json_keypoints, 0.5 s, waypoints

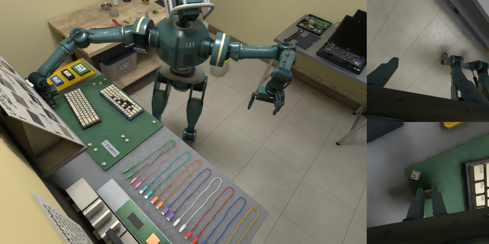R 424 -651 841, -10 -14 -98, -79 61 -1, 15. L 322 472 1069, 0 0 -100, 0 -100 0, 110. Base. Camera 1074 210 1825, -60 -8 -80, -24 97 8
{"right": {"points": [436.1, -634.2, 959.6, 437.4, -661.9, 841.6, 409.9, -640.5, 841.4]}, "left": {"points": [322.1, 471.6, 1188.6, 322.0, 406.6, 1068.6, 322.0, 536.6, 1068.6]}, "base": [0.0, 0.0, 0.000]}

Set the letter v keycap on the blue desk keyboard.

{"right": {"points": [368.5, -451.9, 1006.8, 369.2, -479.0, 888.8, 343.2, -461.7, 888.8]}, "left": {"points": [321.8, 471.7, 1188.6, 321.8, 406.7, 1068.6, 321.8, 536.7, 1068.6]}}
